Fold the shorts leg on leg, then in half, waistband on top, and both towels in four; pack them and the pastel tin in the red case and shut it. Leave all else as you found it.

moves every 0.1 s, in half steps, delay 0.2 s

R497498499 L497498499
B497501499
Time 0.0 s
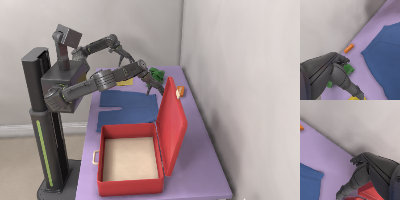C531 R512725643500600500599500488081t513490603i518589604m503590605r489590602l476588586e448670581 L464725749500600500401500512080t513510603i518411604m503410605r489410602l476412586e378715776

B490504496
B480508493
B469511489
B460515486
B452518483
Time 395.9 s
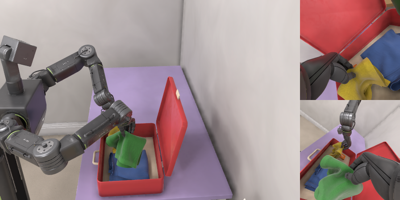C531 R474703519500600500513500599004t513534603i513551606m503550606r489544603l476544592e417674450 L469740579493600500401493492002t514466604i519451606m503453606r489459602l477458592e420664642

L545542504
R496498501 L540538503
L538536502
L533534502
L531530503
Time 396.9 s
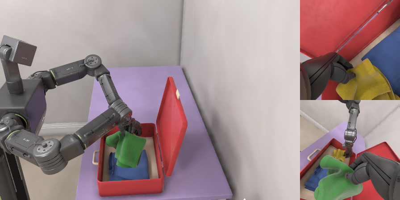C531 R474703519500600500513500599004t513534603i513551606m503550606r489544603l476544592e417674449 L484755580493600499401493492002t514466604i519451606m503453606r489459602l477458592e426675636

hold
hold
hold
L492504501501500497500
L482508498
L476514499500500496500
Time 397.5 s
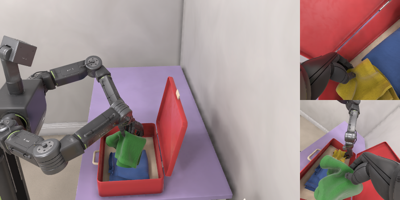C531 R474703519500600500513500599004t513534603i513551606m503550606r489544603l476544592e417674450 L485756580493600499401493492002t514466604i519451606m503453606r489459602l477458592e427676635

L472516500500500496500
L474518500500500496500
L478518500
L485518500
L489514500
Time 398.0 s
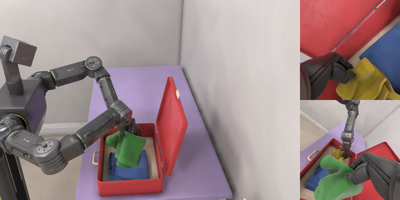C531 R474703519500600500513500599004t513534603i513551606m503550606r489544603l476544592e417674450 L481759579496600500400496492002t515466604i519450606m503452606r489459602l477458592e427677636

hold
hold
L496502501
hold
hold
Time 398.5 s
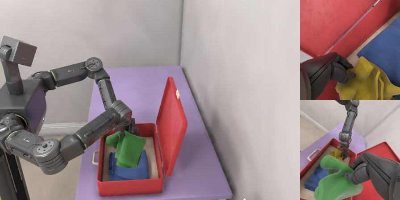C531 R474703519500600500513500599004t513534603i513551606m503550606r489544603l476544592e418674450 L480762579496600500400496492002t515466604i519450606m503452606r489459602l477458592e427679636

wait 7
L507494502
L514490503
L520488503
L523490504
L520494503
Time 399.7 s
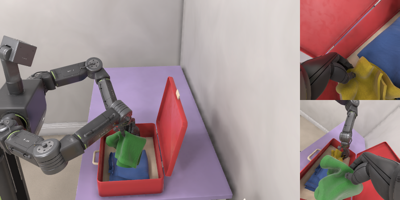C531 R474703519500600500513500599004t513534603i513551606m503550606r489544603l476544592e418674450 L482761580496600500400496492002t515466604i519450606m503452606r489459602l477458592e427678636

L516498502
L512500502t501479490i498516493m500507496r500498500l499497500
L510500503t499492497i498508497m500503498r500494500l500497499e503500492
L509498501t498508501i499496499m500494500r500485501l500487500e503500492
L507498502t498504501i499501499m501499500r500494500l500494500e503498492
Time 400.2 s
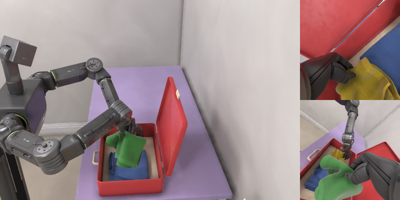C531 R474703519500600500513500599004t513534603i513551606m503550606r489544603l476544592e417674450 L485760580496600500400496492003t514466604i519450606m503452606r489457602l477456592e427679635

L506498500t498509500i499497498m501495499r500493500l500492500
L507498502t499505500i499499499m500498499r500499499
L509498501t499510500i499493499m500492499r500493500l500492500
L510496503t500510500i500492501m500492500r500492500l500491500
L513494501t500506500m500494500
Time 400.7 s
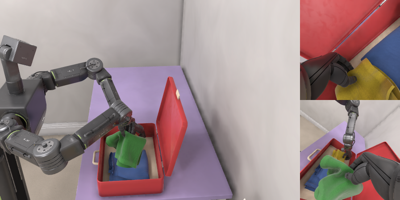C531 R474703519500600500513500599004t513534603i513551606m503550606r489544603l476544592e417674450 L487760580496600500400496492019t512477605i517446605m503445605r489446602l477445592e428679634

L516492502499500498500t500501500m500498500
L518490502499500496500
L518486502499500492500
L518476502
L513464501
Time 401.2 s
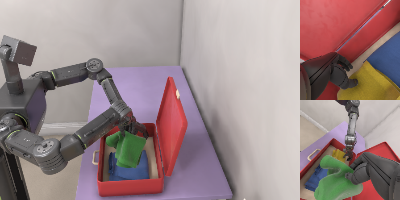C531 R474703519500600500513500599004t513534603i513551606m503550606r489544603l476544592e417674449 L491759580498600500400498492030t512482605i517439606m503439605r489439602l477438592e428679633

L500450504e493470505
L488440507r500499500l500499500
L478442509500502500500
L474448510501502502500t500501500m500499500l500499500
L469452514
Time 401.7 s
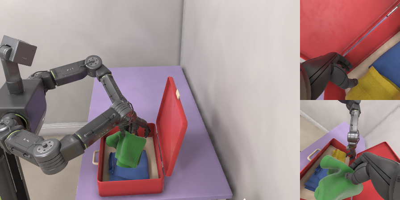C531 R474703519500600500513500599004t513534603i513551606m503550606r489544603l476544592e417674449 L491750581500600500400500492030t512482605i517439606m503439605r489439602l477437592e426673635

L465448520501504504500i500499500r500499500l500499500
L456442526500504504500t500501500m500499500
L450438531500504504500t500502500i500498500m500499500r500498500l500498500e460460546
L442438538500506504500m500499500e453460551
L440440543500506506500i500498500m500498500
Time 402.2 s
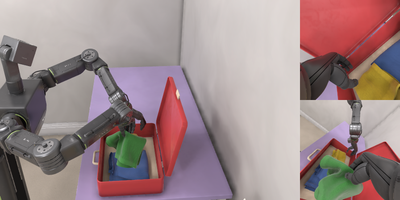C531 R474703519500600500513500599004t513534603i513551606m503550606r489544603l476544592e417674450 L484739585498600500400498495033t512483605i517438606m503438605r489437602l477436592e421666642

L439444548500508506500m500499500l500499500
L441450551500508506500t500501500m500499500r500499500l500499500
L443458553500508504500
L447464551500508504500i500499500m500499500r500499500l500499500
L455472544500506504500t501501500
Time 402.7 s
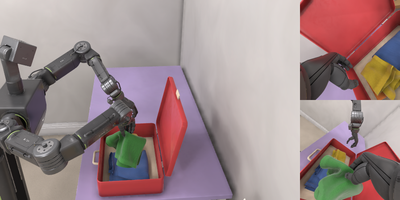C531 R474703519500600500513500599004t513534603i513551606m503550606r489544603l476544592e418674450 L473728594495600500400495500036t512485605i517436606m503436605r489436602l477434592e409661654

L463478536
L475488523
L487492511501502502500
hold
L498498501
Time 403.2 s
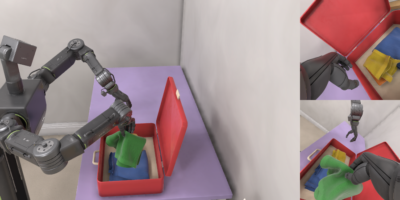C531 R474703519500600500513500599004t513534603i513551606m503550606r489544603l476544592e418674450 L466724601493600500400493502038t513486605i517435606m503435605r489435602l477433592e401661662

hold
hold
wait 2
B500501500
B500507500
B500516500
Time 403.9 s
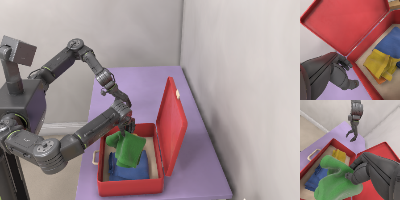C531 R474703519500600500513500599004t513534603i513551606m503550606r489544603l476544592e418674450 L466724601493600500400493503038t513486605i517435606m503435605r489435602l477433592e401661662

B500527500
B501537501
B501546501
B501553501
B500559501
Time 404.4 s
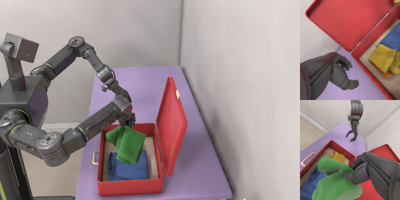C531 R474703535500600500513500599004t513534603i513551606m503550606r489544603l476544592e418674466 L465724617493600500400493503038t513486605i517435606m503435605r489435602l477433592e400661678

B500563501
B501566501
B501568502
B501567502
B500565501
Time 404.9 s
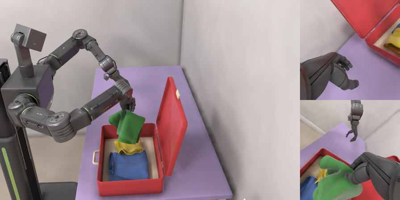C531 R473703569500600500513500599004t513534603i513551606m503550606r489544603l476544592e417674500 L464724652493600500400493502038t513486605i517435606m503435605r489435602l477433592e399661712

B501561501
B501555501
B501548501
B500541501
B500532500
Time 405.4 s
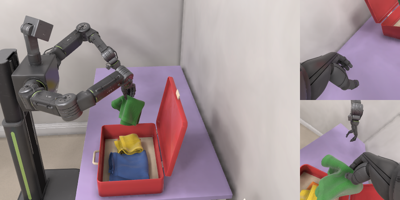C531 R473703602500600500512500599004t513534603i513551606m503550606r489544603l476544592e417674531 L463724684493600500400493502038t513486605i517435606m503435605r489435602l477433592e398661743

B500521500
B500510500
hold
hold
hold
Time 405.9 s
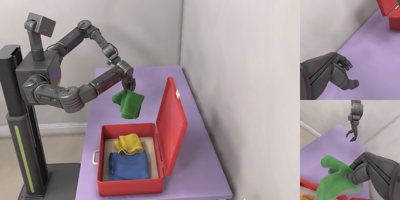C531 R472703612500600500512500599004t513534603i513551606m503550606r489544603l476544592e416674541 L463724694493600500400493502038t513486605i517435606m503435605r489435602l477433592e398661753

hold
hold
hold
hold
hold
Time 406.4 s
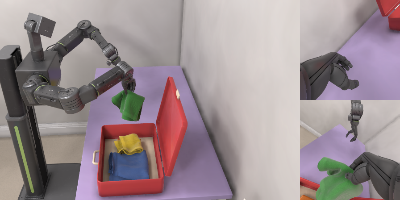C531 R472703611500600500512500599004t513534603i513551606m503550606r489544603l476544592e416674541 L463724694493600500400493502038t513486605i517435606m503435605r489435602l477433592e397661753

hold
hold
hold
hold
hold
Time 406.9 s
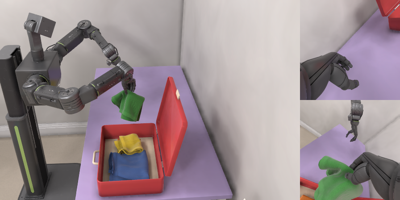C531 R472703611500600500512500599004t513534603i513551606m503550606r489544603l476544592e416674541 L463724693493600500400493502038t513486605i517435606m503435605r489435602l477433592e397661753

hold
hold
hold
hold
hold
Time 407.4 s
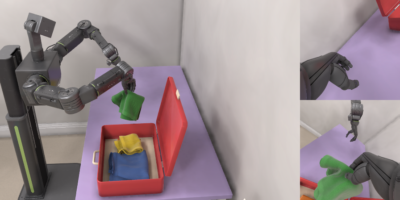C531 R472703611500600500512500599004t513534603i513551606m503550606r489544603l476544592e416674541 L463724693493600500400493502038t513486605i517435606m503435605r489435602l477433592e397661753

hold
hold
hold
hold
hold
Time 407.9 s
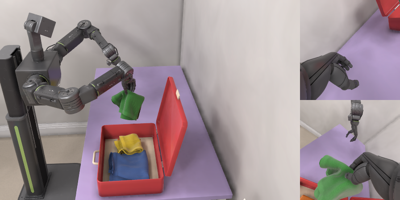C531 R472703611500600500512500599004t513534603i513551606m503550606r489544603l476544592e416674541 L463724693493600500400493502038t513486605i517435606m503435605r489435602l477433592e397661753

hold
hold
hold
hold
hold
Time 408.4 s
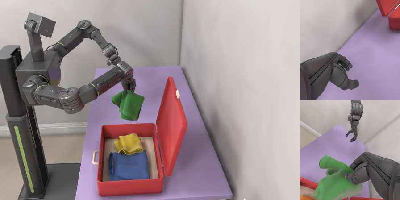C531 R472703611500600500512500599004t513534603i513551606m503550606r489544603l476544592e416674541 L463724693493600500400493502038t513486605i517435606m503435605r489435602l477433592e397661753

hold
hold
hold
hold
hold
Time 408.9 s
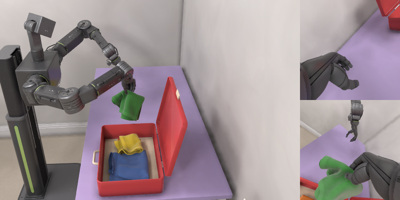C531 R472703611500600500512500599004t513534603i513551606m503550606r489544603l476544592e416674541 L463724693493600500400493502038t513486605i517435606m503435605r489435602l477433592e397661753

hold
hold
hold
hold
hold
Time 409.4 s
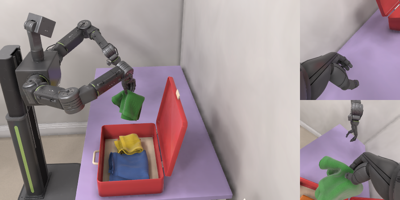C531 R472703611500600500512500599004t513534603i513551606m503550606r489544603l476544592e416674541 L463724693493600500400493502038t513486605i517435606m503435605r489435602l477433592e397661753

hold
hold
hold
hold
hold
R496498506500504500500 L498500501500502500500
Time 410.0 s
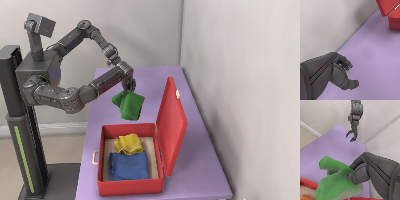C531 R472703611500600500512500599004t513534603i513551606m503550606r489544603l476544592e416674541 L463724693493600500400493502038t513486605i517435606m503435605r489435602l477433592e397661753

R494498511500510500500 L497502503500504500500
R490500519500516500500 L498504507499506498500
R488500524500520500500 L497504510499506498500
R488500529500524500500 L498506512499508498500
R485502532500526500500 L498506512499510498500
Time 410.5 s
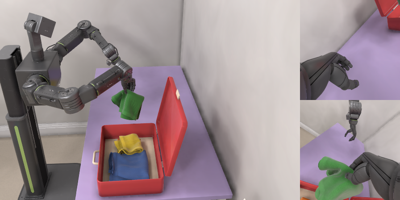C531 R471703614500600500519500598004t512534603i513551606m503550606r489544603l476544592e416673541 L463725694493600500400493505038t513486605i517435606m503435605r489435602l477433592e397662754

R484502534502530499500 L498508512499512498500
R481504540502532499500 L497508514499512498500
R478506543502534499500i503480492 L497510514501512497500
R475508546500536500500 L498510516501512497500
R474510549499538498500e504470516 L498510516499514498500e488528518
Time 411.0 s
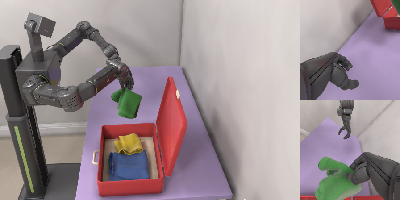C531 R468704621500600500539500592004t513534603i516551606m503550606r489544603l476544592e415671541 L463727697494600500401494512038t513486605i517435606m503435605r489435602l477433592e394665757

R473512552499540498500t502527485e506466521 L498510518499514498500t500501500r500499500e486532519
R471514552500542500500e508464527 L498512518499516496500
R469514553500544500500l500499500 L499512520499516496500
R467516554502544499500 L497512519499516496500
R467518554502544499500 L497512519499516498500m500499500l500499500
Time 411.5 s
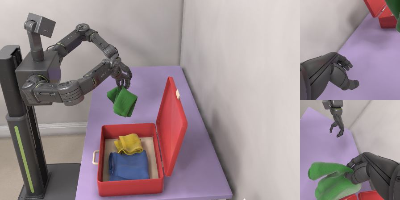C531 R463707631500600499563501578003t515534603i522549606m503549605r490543603l476544592e417665545 L463729700496600500403496522038t513486605i517435606m503435605r489434602l477433592e391670760

R467522554502544499500 L497512519499516498500
R466526554500542500500 L498512518499516498500
R465532553502542499500 L498512518499514498500
R466538550502540499500 L498510516500514496500
R465542548502538499500e528488571 L497510514500514496500
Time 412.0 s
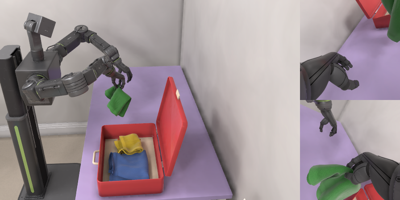C531 R457712642500600499583500555003t514534603i522549606m503549605r490543603l476543592e421659556 L463732704498600500406498533039t513487605i517435606m503435605r489434602l477433592e388673763

R466544546500536500500 L499510513499512498500i500499500
R467544541500534500500 L499510513499512498500
R470544538500530500500e519490574 L498508512499510498500
R472540533500528500500e512480573 L497506510499510498500
R473536530500524500500e503472574 L497504508499508498500
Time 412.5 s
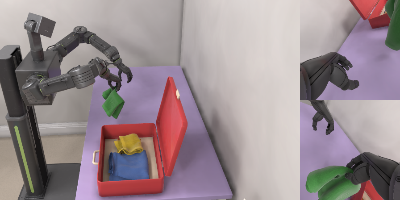C531 R451721652500600500594500533002t513534603i522548606m503549605r490543603l476543592e426658570 L463734707499600500409499541039t513487605i517435606m503434605r489434602l477432592e386675764

R475530525502522499500e500474566 L498504507499508498500
R480526521502518499500r500498499e499480556 L498504505
R487516511 L499502503502504499500
hold
hold
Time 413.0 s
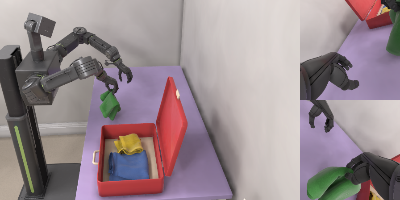C531 R447727657500600500598500519002t512534603i522548606m503550605r489543603l476543592e427653583 L463735709500600499411500546039t513487605i517435606m503434605r489434602l477432592e384676765

hold
hold
hold
hold
hold
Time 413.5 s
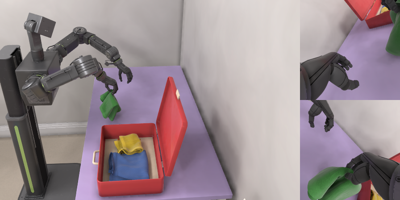C531 R446728657500600500598500518002t512534603i522548606m503550605r489543603l476543592e427653583 L463735709500600500411500546039t513487605i517435606m503434605r489434602l477432592e384676765

R499500496 L498498494
hold
hold
R499498496
hold
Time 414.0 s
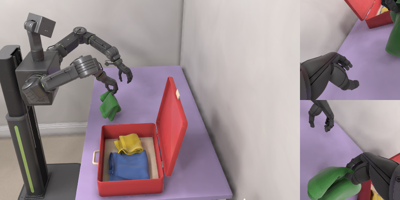C531 R447728657500600500598500518002t512534603i522548606m503550605r489543603l476543592e427653583 L463735709500600500411500546039t513487605i517435606m503434605r489434602l477432592e385676765

hold
hold
hold
hold
hold
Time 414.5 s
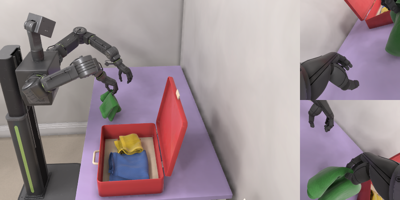C531 R447728657500600500598500518002t512534603i522548606m503550605r489543603l476543592e427653583 L463735709500600500411500546039t513487605i517435606m503434605r489434602l477432592e385676765

hold
hold
hold
hold
hold
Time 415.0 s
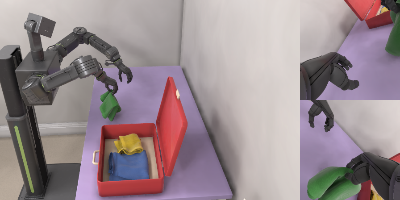C531 R447728657500600500598500518002t512534603i522548606m503550605r489543603l476543592e427653583 L463735709500600500411500546039t513487605i517435606m503434605r489434602l477432592e385676765

hold
hold
hold
hold
hold
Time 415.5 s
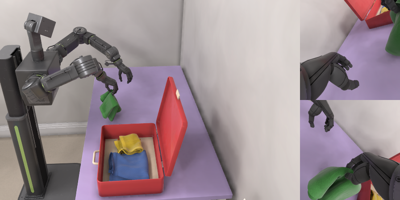C531 R447728657500600500598500518002t512534603i522548606m503550605r489543603l476543592e427653583 L463735709500600500411500546039t513487605i517435606m503434605r489434602l477432592e385676765

hold
hold
hold
hold
hold
